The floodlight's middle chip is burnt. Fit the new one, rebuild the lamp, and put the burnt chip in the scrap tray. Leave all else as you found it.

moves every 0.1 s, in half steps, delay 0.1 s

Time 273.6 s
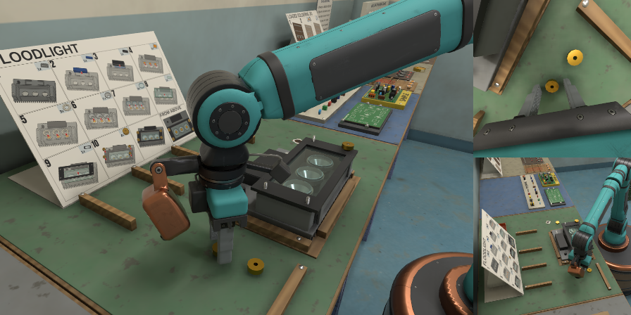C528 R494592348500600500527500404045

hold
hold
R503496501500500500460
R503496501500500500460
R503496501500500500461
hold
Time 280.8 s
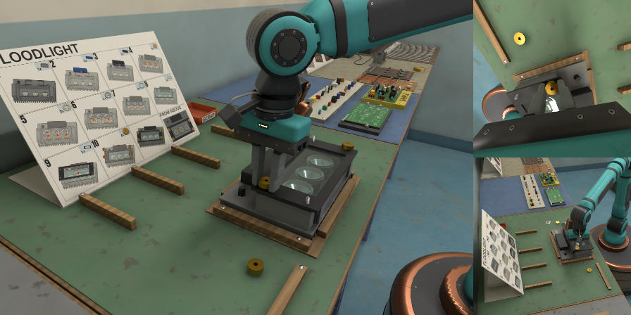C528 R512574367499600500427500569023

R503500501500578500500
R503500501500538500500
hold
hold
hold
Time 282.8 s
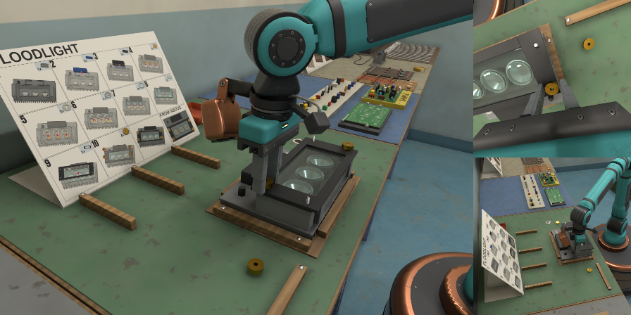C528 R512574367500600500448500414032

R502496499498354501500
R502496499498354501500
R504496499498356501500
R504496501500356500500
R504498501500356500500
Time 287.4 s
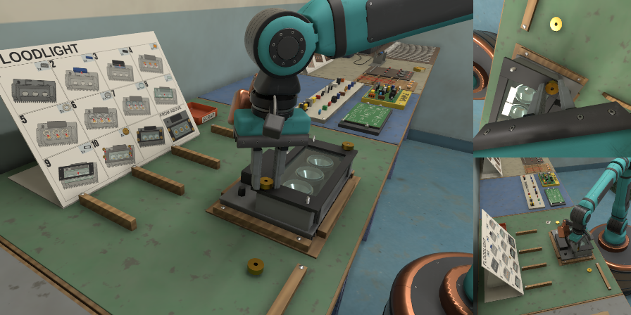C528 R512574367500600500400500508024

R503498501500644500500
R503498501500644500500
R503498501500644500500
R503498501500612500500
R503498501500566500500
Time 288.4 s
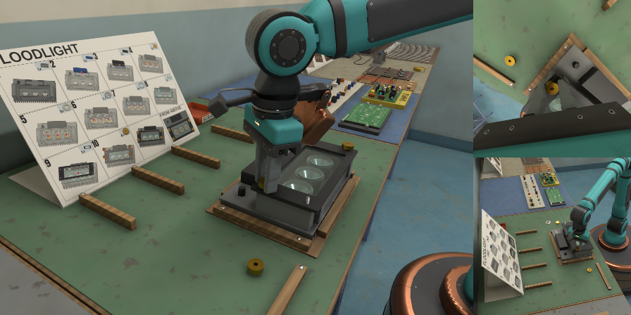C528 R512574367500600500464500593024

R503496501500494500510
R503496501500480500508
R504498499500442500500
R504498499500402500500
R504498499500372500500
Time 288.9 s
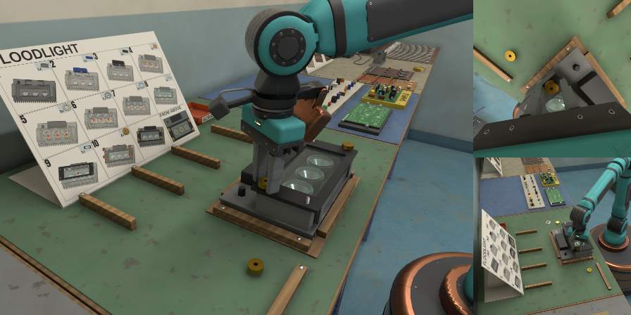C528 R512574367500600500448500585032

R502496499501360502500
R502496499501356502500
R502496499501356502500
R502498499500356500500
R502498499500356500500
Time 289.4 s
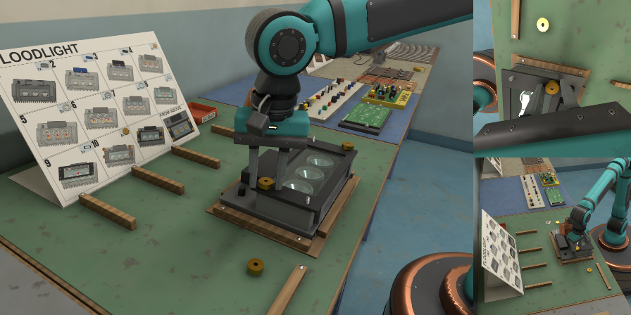C528 R512574367500600500400500491032

R502498499501356502500
R504496501501356502500
R504496501501356502500
R503496501500356500500
R502498499500356500500
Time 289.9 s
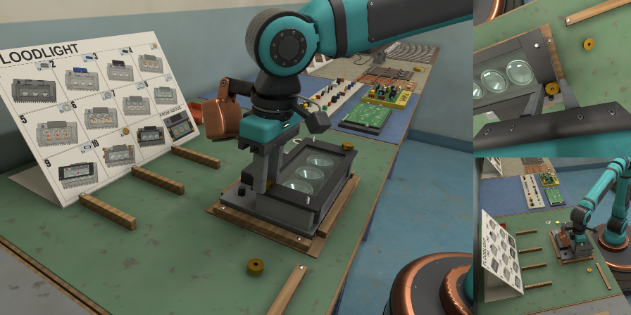C528 R512574367500600500458500409032

R502498499500356500500
R502498499500356500500
R503496501500356500500
R503496501500356500500
R503496501498354501500
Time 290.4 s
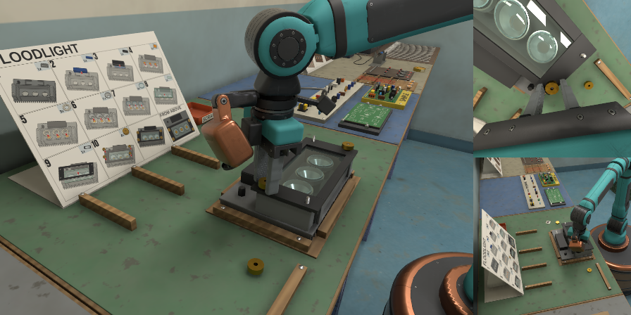C528 R512574367500600500548500412032

R502498499498354501500
R502498499500356500500
R504498499500356500500
R504498499500356500500
R502496499500356500500
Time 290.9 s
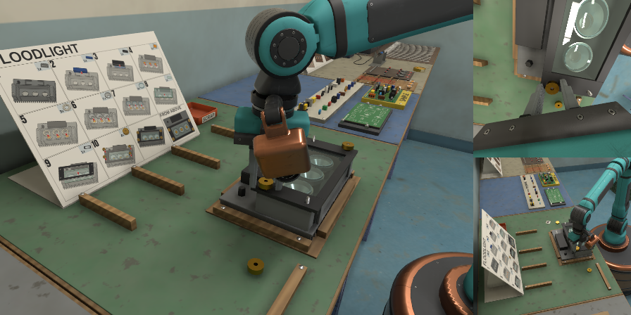C528 R512574367500600500600500498032

R502496499500356500500
R502496499500356500500
R503498501500356500500
R503498501500356500500
R502498499500388500500
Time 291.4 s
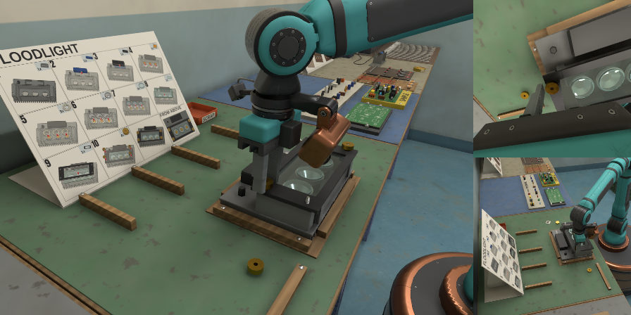C528 R512574367500600499543501590032

R502498499503434501500
hold
hold
R504496499500498500500
hold
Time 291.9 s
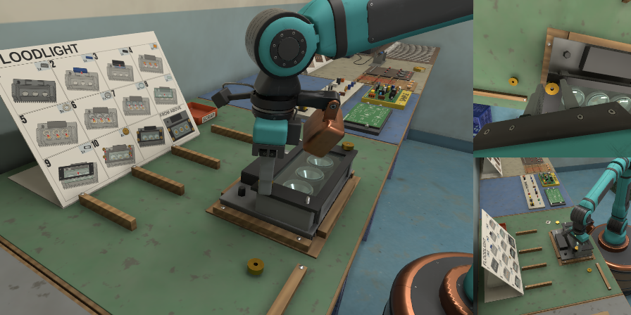C528 R512574367500600500515500599032

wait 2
R503498501500506500468
R503498501500520500500
R503498501500558500500
R503498501500598500500
R502498499500626500500
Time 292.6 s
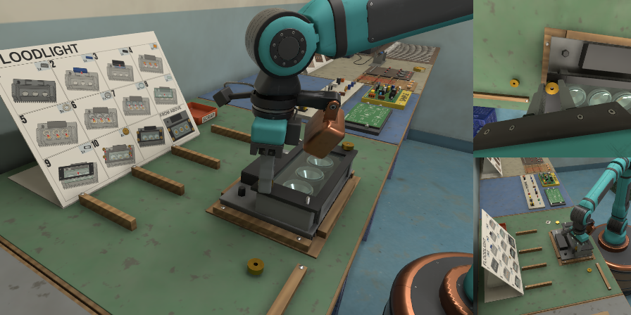C528 R512574367500600500526500596024

R502498499500640500500
R503498501500644500500
R503498501500644500500
R503498501500644500500
R503498501500644500500
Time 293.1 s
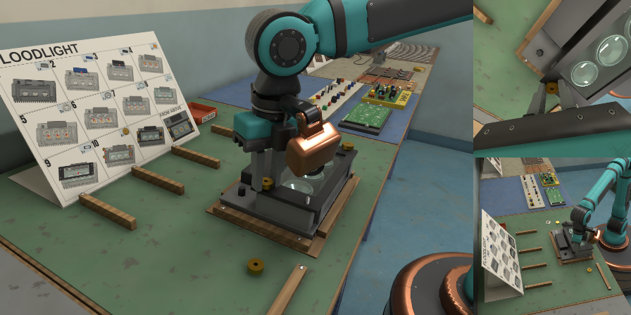C528 R512574367500600500594500533024

R503498501500644500500
R503498501500644500500
R503498501500644500500
R503498501500646500500
R503498501500646500500
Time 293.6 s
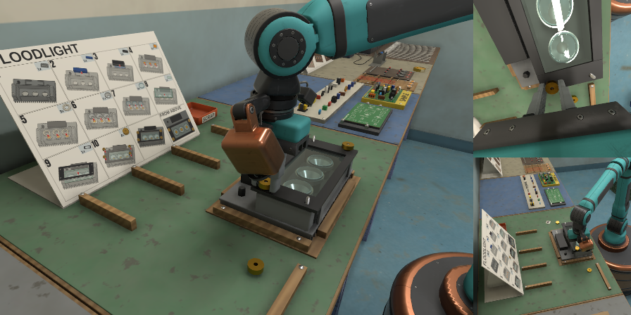C528 R512574367500600500569500428024

R503498501500646500500
R504498501500644500500
R504498501500644500500
R504498501500644500500
R504498501500644500500
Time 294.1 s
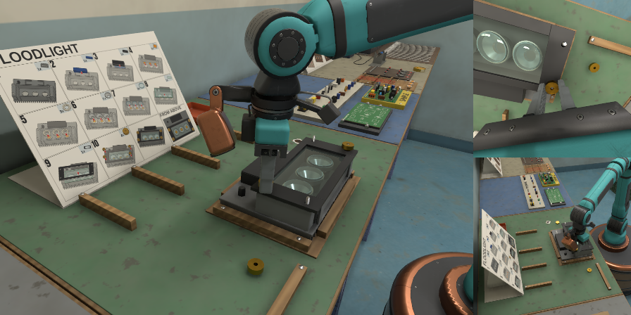C528 R512574367500600500482500402024

R504498501500644500500
R504498501500644500500
R504498499500646500500
R502498499500646500500
R502498499500644500500
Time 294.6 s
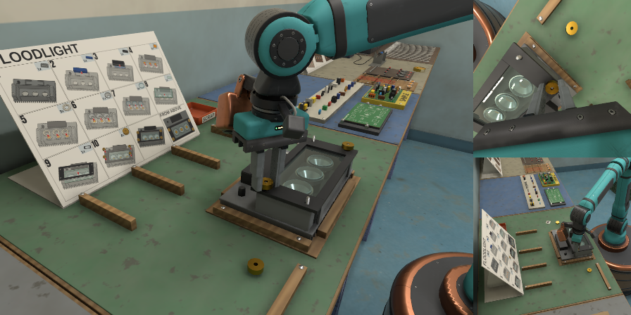C528 R512574367500600500406500466024

R502498499500644500500
R502498499500644500500
R502498499500644500500
R502498499500644500500
R502498499500612500500
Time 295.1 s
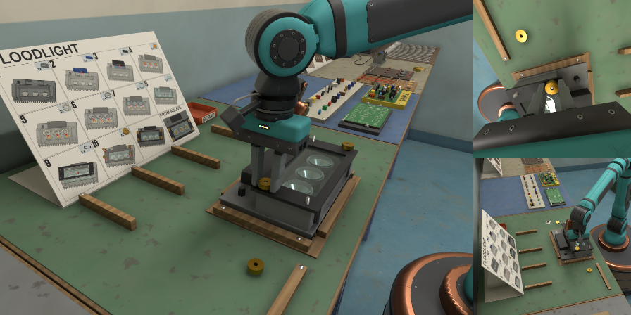C528 R512574367500600500431500572024

R502498499500566500500
hold
R502498499500508500500
hold
hold
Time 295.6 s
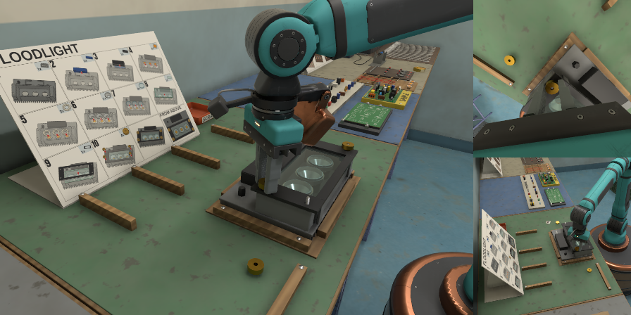C528 R512574367500600500464500593024

R502498499500494500510
R502498499500482500508
R503496501500444500500
R503496501500402500500
R503496501500372500500
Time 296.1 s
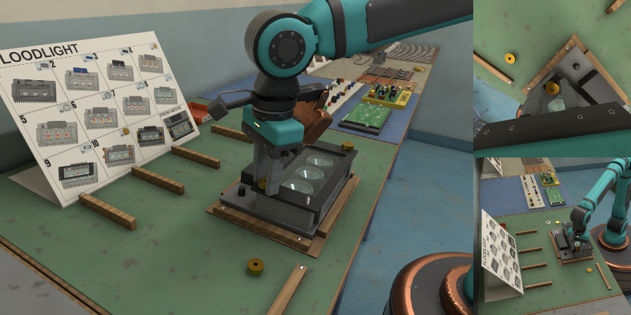C528 R512574367500600500454500589032

R504498499500360500500
R504498499500356500500
R504496499501356502500
R502496499499356503500
R502496499498356501500
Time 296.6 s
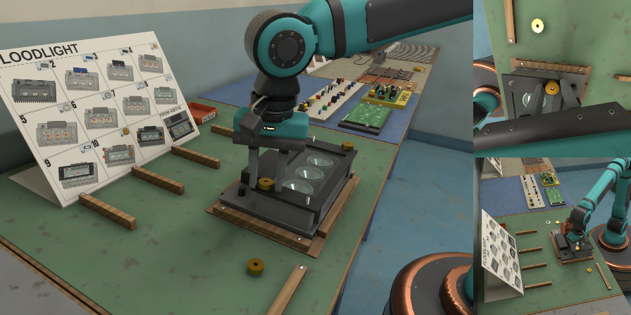C528 R512574367500600500401500512032

R503498501500356500500
R503498501500356500500
R503498501501356502500
R502496499501356502500
R502496499500356500500
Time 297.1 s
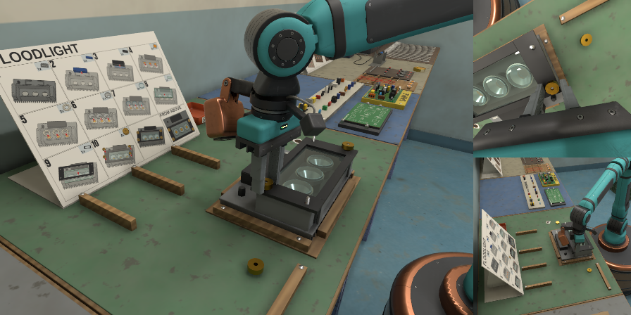C528 R512574367500600500448500414032

R504496499500356500500
R502498499500356500500
R503498501498354501500
R503498501498354501500
R503496501500356500500
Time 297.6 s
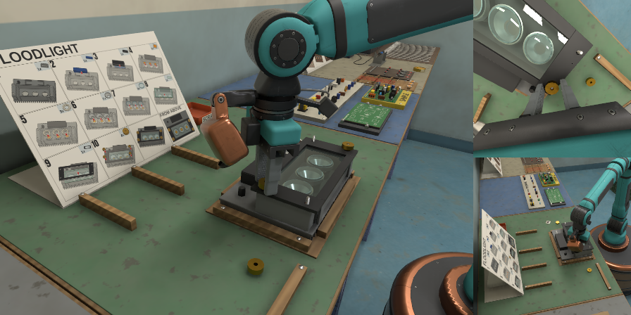C528 R512574367500600500539500408032

R504496499500356500500
R504496499500356500500
R502498499500356500500
R502498499500356500500
R502498499500356500500
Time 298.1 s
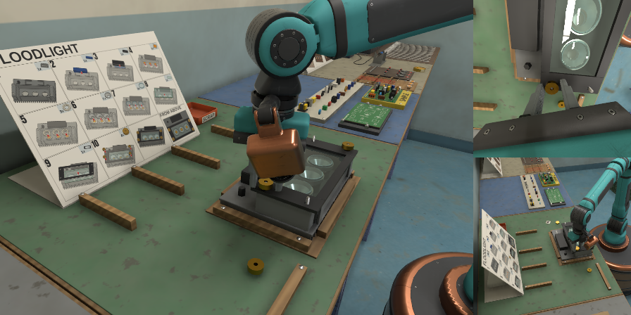C528 R512574367500600500599500487032

R502498499500356500500
R503496501500356500500
R503496501500356500500
R502496499500356500500
R502498499500388500500
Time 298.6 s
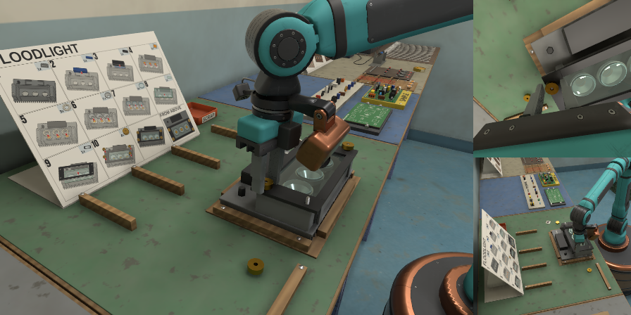C528 R512574367500600500561500579032

R502498499500434500500
hold
hold
hold
hold
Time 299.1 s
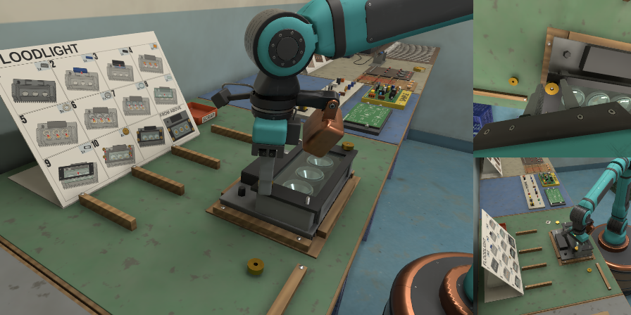C528 R512574367500600499516501599032

R504496499501506502468
R504496499501518502500
R504496499500556500500
R503498501500596500500
R503498501500628500500
R503498501500640500500
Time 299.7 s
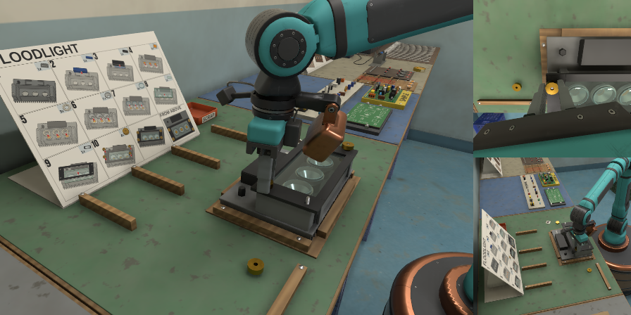C528 R512574367500600500549500587023

R503498501500644500500
R502498499500644500500
R502498499500644500500
R502498499500644500500
R502498499500644500500
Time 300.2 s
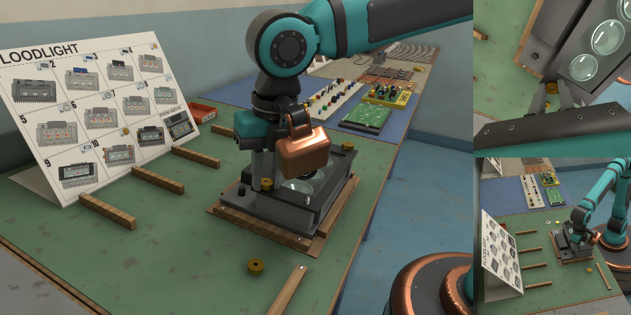C528 R512574367500600500599500513023

R503498501500644500500
R503498501498644501500
R503498501498646501500
R503498501498646501500
R502498499500646500500
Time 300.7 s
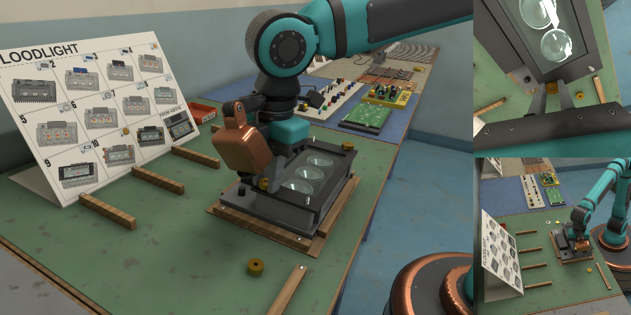C528 R512574367500600500561500421023

R502498499500644500500
R502498499500644500500
R502498499500644500500
R503498501500644500500
R503498501500644500500
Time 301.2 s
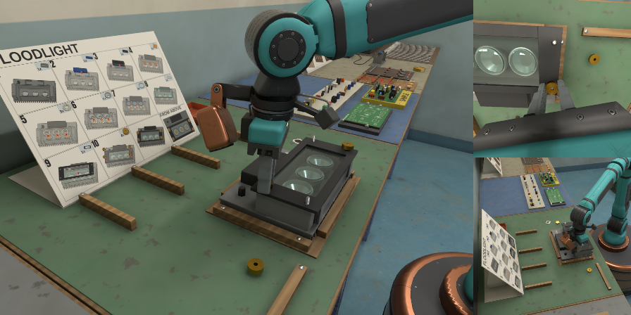C528 R512574367500600500462500408023

R503498501500644500500
R503498501500646500500
R502498499500646500500
R502498499500646500500
R502498499500644500500
